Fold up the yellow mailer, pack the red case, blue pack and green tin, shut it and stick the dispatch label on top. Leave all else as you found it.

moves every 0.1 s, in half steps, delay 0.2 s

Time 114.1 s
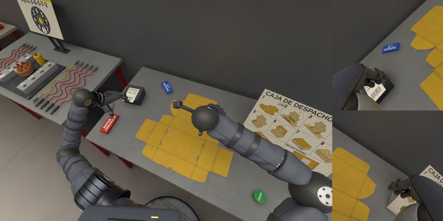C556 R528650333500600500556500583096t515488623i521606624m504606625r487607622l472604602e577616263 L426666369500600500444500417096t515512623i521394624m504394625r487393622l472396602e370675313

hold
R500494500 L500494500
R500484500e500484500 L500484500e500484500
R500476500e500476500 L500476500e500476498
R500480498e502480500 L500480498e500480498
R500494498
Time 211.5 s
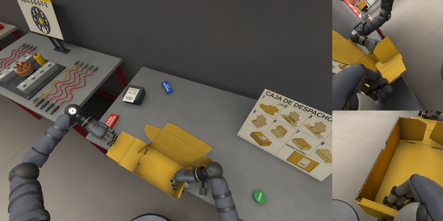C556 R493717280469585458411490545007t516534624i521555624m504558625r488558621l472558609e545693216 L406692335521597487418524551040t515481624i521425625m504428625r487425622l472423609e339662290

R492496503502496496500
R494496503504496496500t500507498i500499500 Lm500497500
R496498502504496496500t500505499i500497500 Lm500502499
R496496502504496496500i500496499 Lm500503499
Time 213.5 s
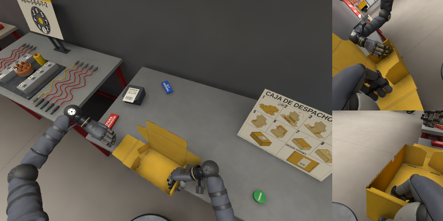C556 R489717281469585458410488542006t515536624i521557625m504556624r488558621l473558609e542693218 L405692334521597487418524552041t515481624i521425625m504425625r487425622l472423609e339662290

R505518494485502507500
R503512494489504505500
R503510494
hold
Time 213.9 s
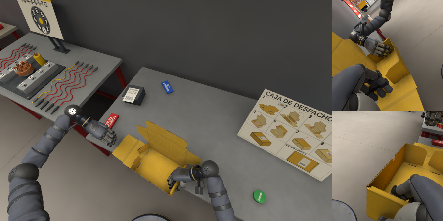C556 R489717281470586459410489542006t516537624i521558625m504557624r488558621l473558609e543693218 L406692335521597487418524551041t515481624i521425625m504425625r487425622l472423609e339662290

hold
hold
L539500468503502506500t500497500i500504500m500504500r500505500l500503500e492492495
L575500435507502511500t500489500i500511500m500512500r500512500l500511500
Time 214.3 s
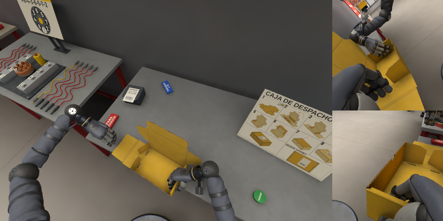C556 R490717280470586458410489543006t515537624i521558625m504557624r488558621l473558609e543693217 L406692335521597487418524551041t515481624i521425625m504425625r487425622l472423609e339662290

L583510428507502511500t500489500i500511500m500512500r500512500l500511500
L572524441505500509500t500490500i500512500m500511500l500511500
L557544455504500504500t500492500i500505500m500505500r500506500
L543558468502500502500t500498500i500504500m500503500
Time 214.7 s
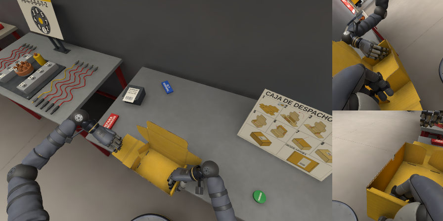C556 R490717280470586458410489543006t515537624i521558625m504557624r488558621l473558609e543693217 L417693324514599491417517553023t515473624i521434625m504435625r487435622l472432610e339662290

L535562475t500497500
Rt502509497 L532560479i500502499m500502499
L534548479t500494498i500504499m500503499
L538532478t500499500i500501500m500501500
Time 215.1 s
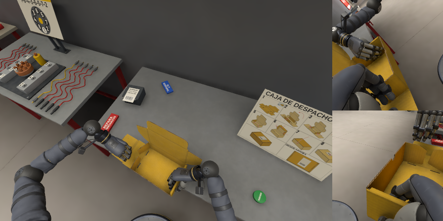C556 R490717280470586458410489543006t515537624i521558625m504557624r488558621l473558609e543693217 L427704317512599493417514553011t515467624i521441625m504441625r487441622l472438610e341667290

L541516476t500497499i500502500
L543508474t500494498i500503499m500501500
L545504474t500502501i500498501m500498501
Rt503510497 L545504474i500495501
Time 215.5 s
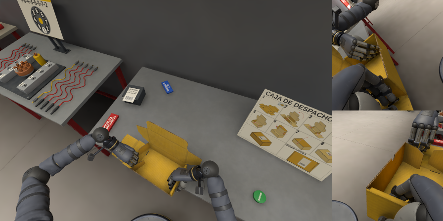C556 R490717280470586458410489543006t515536624i521558625m504557624r488558621l473558609e543693217 L435712311512599492417514553006t515464624i521443625m504443625r487441622l472438610e345673290

L545504472i500494502
L536502477i500496501
L504494498
L470482521
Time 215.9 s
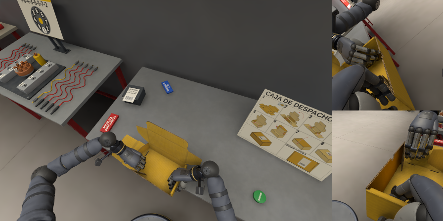C556 R490717280470586458410489543006t515536624i521557625m504557624r488558621l473558609e543693217 L444712306512599492417514554008t515465624i521442625m504441626r487441622l472438610e350677291

L453466532
L453454532e470460503
L454444534i501501499
L450442537498500500500t500504500i501498499m500497499r500496500l500497500
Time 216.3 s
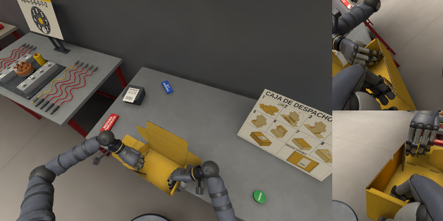C556 R490717280470586458410489543006t515536624i521557625m504557624r488558621l473558609e543693217 L440708308512599493417514553010t515465624i521439626m504441626r487441622l472438610e348674291

L437452546496500496500t500508500i500493500m500492500r500492500l500493500
L424466553496500496500i500494500m500493500
L414478562494500495500
L407486567495500493500i500499500
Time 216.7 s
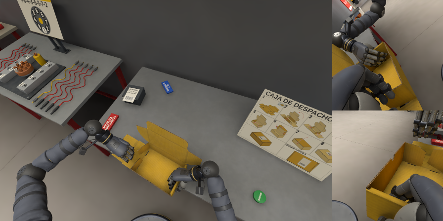C556 R490717280470586458410489543006t515536624i521558625m504557624r488558621l473558609e543693217 L429697316514599492417516553017t515469624i521437625m504438625r487437622l472435610e342666291

L405490571495500491500
L411492566497500494500
L446496541
L483500514498502500500
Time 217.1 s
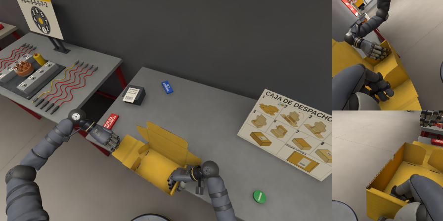C556 R490717280470586458410489543006t515536624i521558625m504557624r488558621l473558609e543693217 L409692330519597488418523552025t515473624i521433625m504433626r487433622l472431610e337661289

L502502502
L504502500500500502500
L498508502500498500500t500504500i500496500m500496500r500496500l500496500
L474546501491492485500t500510500i500490500m500490500r500490500l500489500
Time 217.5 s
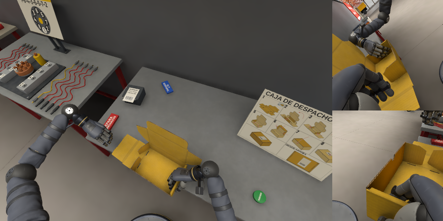C556 R490717280470586458410489543006t515536624i521558625m504557624r488558621l473558609e543693217 L402692335521597487419525553025t515473624i521433625m504433626r487433622l472431610e338661290

L450586501483486470500t500503500i500497500m500497500r500497500l500497500e481516470
L446604501479486466500t500508500i500492500m500492500r500492500l501492499
L460600500483490468500t500507500i500494500m500494500r500494500l501494499
L484592494485494472500t500506500
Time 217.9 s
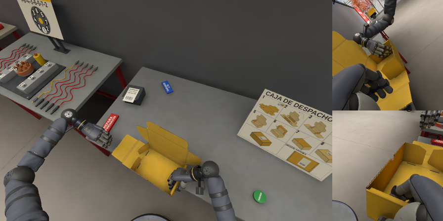C556 R490717280470586458410489543006t515536624i521558625m504557624r488558621l473558609e543693217 L397701335532593482419537546038t515480624i521426626m504426626r487426622l472424610e335663286

L501580490486498477500
L516560485490500483500
L526538482493500487500
L526508484
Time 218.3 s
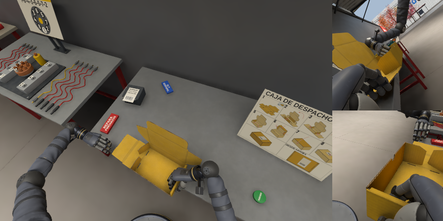C556 R490717280470586458410489543006t515536624i521558625m504557624r488558621l473558609e543693217 L392720333553581474428559536050t515486625i521421626m504421626r487420622l473418609e341675285

L521482488
L517466492e477482494
L515464491t500502500i500499500m500498500r500498500l500499500e477478494
L517464492m500497500
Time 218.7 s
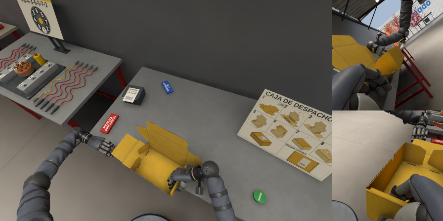C556 R490717280470586458410489543006t515536624i521558625m504557624r488558621l473558609e543693217 L397723330557577471431564534050t515486625i521421626m504421626r487420622l473418609e343678283

L519464494502502502500t500501500
L519466494502504504500m500497500
L519468496502502504500
L512480497m500497500
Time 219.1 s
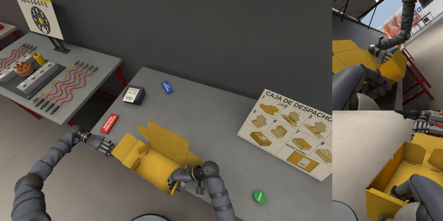C556 R490717280470586458410489543006t515536624i521558625m504557624r488558621l473558609e543693217 L400715328556577471431563535052t515487625i521420626m504421625r487419622l473417609e338674282

hold
hold
hold
L482492524505508509500t500498500i500501500m499500500r500505500l500504500
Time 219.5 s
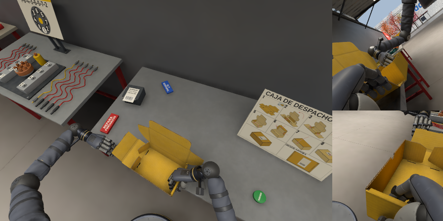C556 R490717280469586459411489544006t515537624i521558625m504557624r488558621l473558609e543693217 L403710327555579471430562536052t515487624i521420626m504420625r487419622l473417609e337672281

L465480545510514517500t500494500i500503500m500502500r500507500l500506500
L484458543514512525500t501490499i499506500m500503500
L517440528517508532500t500493499r500504500l500503500
L559440510521504534500t500492498i500506499m500504499r500504500l500504500
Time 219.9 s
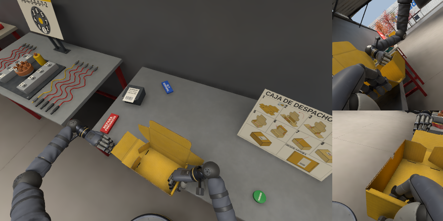C556 R490717280469586459411489544006t515537624i521558625m504557624r488558621l473558609e543693217 L400709330551581472429558540051t515486625i521420626m504420625r487421622l473420609e339671285

L593456497521502532500t499500501i500503500m500503500r500504500l500504500
L614488489518500526500t500493501i500510500m500511500r500511500l500511500e533502531
L620516486514500521500t500492501i500511500m500511500r500512500l500512500
L610536483511500515500t500489500i500512500m500512500r500506499l500508500
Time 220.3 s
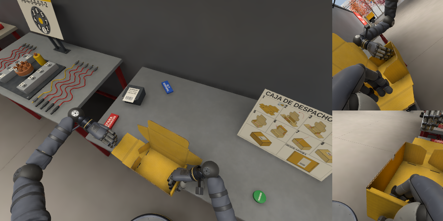C556 R490717280469586458411489543006t515537624i521558625m504557624r488558621l473558609e543693217 L405699335529594481421535550036t515476623i521427625m504424625r487428622l473425609e342666291

L596546483507500511500t500496500i500505500r500505499l500504500
L578550482505498509500t500496500i500503500m500505500l500502500
L566546478505500507500t500499500m500501500
L557534471504500504500t500494498i500504499m500501499
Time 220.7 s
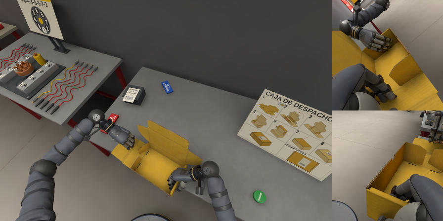C556 R490717280470586458410489543006t515537624i521558625m504557624r488558621l473558609e543693217 L429703332515598490417518553015t515468624i521440626m504436625r487438622l473437609e353671297

L555520467504500504500t501490497i500506498m500502499
L555512467504500504500
L553514469503500506500
L547520470505500509500
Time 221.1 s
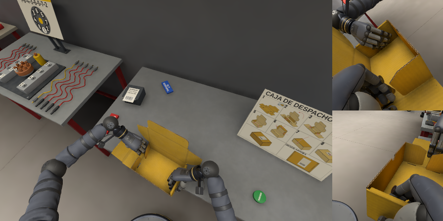C556 R490717280470586458410489543006t515537624i521558625m504557624r488558621l473558609e543693217 L444711326509599494416511554005t516462623i521444624m504440624r487441621l472438609e360676298

L539528476507500509500t499507502i500496501m500500501
L525536486505500509500
L515538493503500506500i500496501
L506526499504500504500
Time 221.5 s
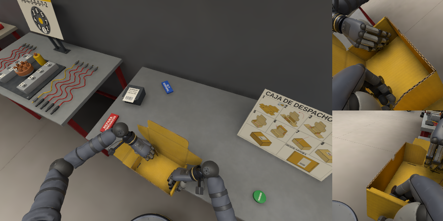C556 R490717280470586458410489543006t515537624i521558625m504557624r488558621l473558609e543693217 L453716319503600498416504554001t516459622i521445624m504441624r487441621l473439609e366679299

L502510500l499500501
hold
Lt500501501
Li500500501
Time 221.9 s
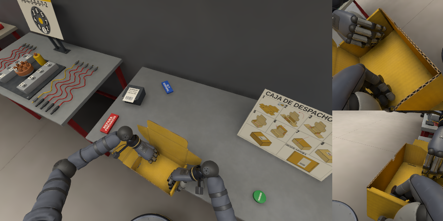C556 R489717280470586458410489543006t515537624i521558625m504557624r488558621l473558609e543693217 L455720319500600501416500554008t515464624i521441625m504441625r487441621l473439609e368681299

L500500502498500500500
L493480505496500496500e490488503
L487454511493500491500t500502500l500499500e481478506
L477436514493500489500t500501500
L466434517493500491500t500503499i500497499m500497500r500496500l500497499
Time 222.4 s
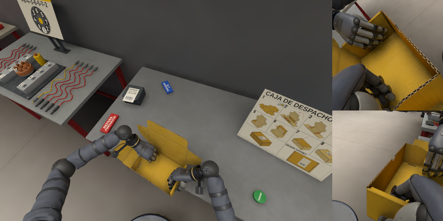C556 R490717280470586458410489543006t515537624i521558625m504557624r488558621l473558609e543693218 L455719319501600500416501554009t515465625i521441626m504441625r487441621l472439610e367680299

L454436518495500491500l500497499
L444438519495500491500t500503500i500496500m500497500l500496499
L432444519495500493500t500510500i500489500m500490500r500490500l500490500
L420454520495500493500t500510500m500490500r500490500l500490500
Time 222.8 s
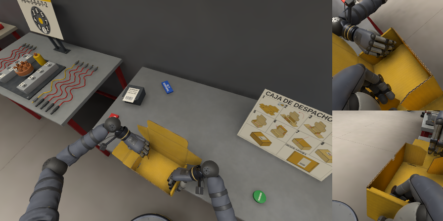C556 R490717280470586458410489543006t515537624i521558625m504557624r488558621l473558609e543693217 L446703322510599495416511554014t515468624i521439625m504438625r487438621l472436609e360674300

L407468523493500493500
L399480526493500493500t500503500l500498500
L395488530493500491500
L392492532493500491500
